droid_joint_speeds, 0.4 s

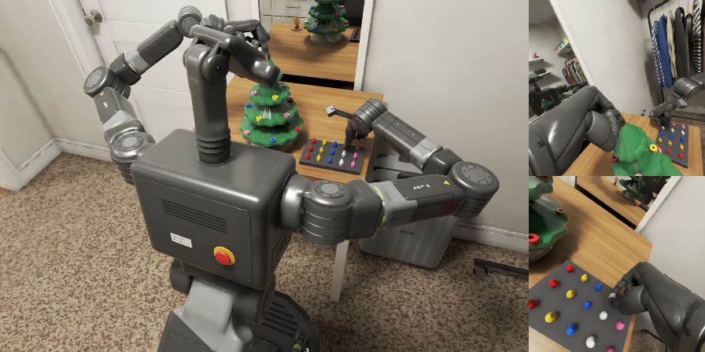R joints 83 52 -77 112 58 -63 56, 535 -159 834, -3 17 -98, 98 18 0, 1, tips 15 35 125, 15 59 127, 6 44 74, -10 40 66, -21 39 59. L joints 102 55 -64 106 106 -48 17, 510 99 1119, 10 -58 -81, -69 55 -48, 0, tips 21 -44 80, 18 -48 125, 6 -44 74, -10 -40 66, -22 -39 60. Torso joints 190. Base. Camera -377 -325 1596, 63 33 -70, 40 -91 -7

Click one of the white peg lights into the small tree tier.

[0.01, 0.00, 0.00, -0.01, 0.01, -0.01, -0.01, 1.00, 0.004, 0.033, -0.015, 0.007, -0.030, -0.015, 0.000, 0.000, -0.010, 0.000, -0.001, -0.009, -0.001, 0.000, -0.007, -0.03, 0.01, 0.00, 0.01, -0.01, 0.02, -0.01, 1.00, 0.000, 0.000, 0.000, 0.000, 0.000, 0.000, 0.000, 0.000, 0.000, 0.000, 0.000, 0.000, 0.000, 0.000, 0.000, -0.001, 0.000, 0.000, 0.000]
